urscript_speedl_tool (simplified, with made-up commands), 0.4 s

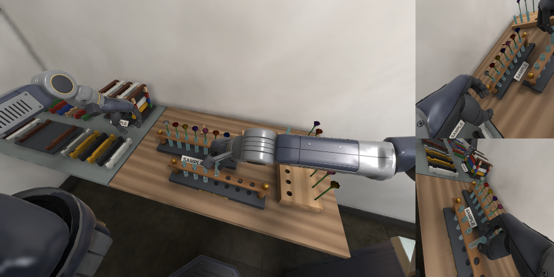R 36 464 317, -5 100 0, -41 -2 91, 10, tips 15 33 125, 24 59 126, 6 58 125, -10 40 63, -22 39 57. L -279 403 433, 0 100 0, -66 0 -76, 32, tips 14 -23 124, 24 -70 125, 6 -70 125, -10 -40 66, -22 -39 59. Base. Camera 630, 0 73 68, 100 0 0

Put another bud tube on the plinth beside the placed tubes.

right: speedl(in_tool([-0.006, 0.000, 0.100, 0.00, 0.00, 0.00]), a=5)
right: rq_move(255)
right: set_thumb([0.000, 0.000, 0.000])
right: set_index([0.000, 0.000, 0.000])
right: set_middle([0.000, 0.000, 0.000])
right: set_ring([0.000, 0.000, 0.000])
right: set_little([0.000, 0.000, 0.000])
left: speedl(in_tool([0.000, 0.000, 0.000, 0.00, 0.00, 0.00]), a=5)
left: rq_move(171)
left: set_thumb([0.000, 0.000, 0.000])
left: set_index([0.000, 0.000, 0.000])
left: set_middle([0.000, 0.000, 0.000])
left: set_ring([0.000, 0.000, 0.000])
left: set_little([0.000, 0.000, 0.000])
set_base([0.000, 0.000, 0.000])
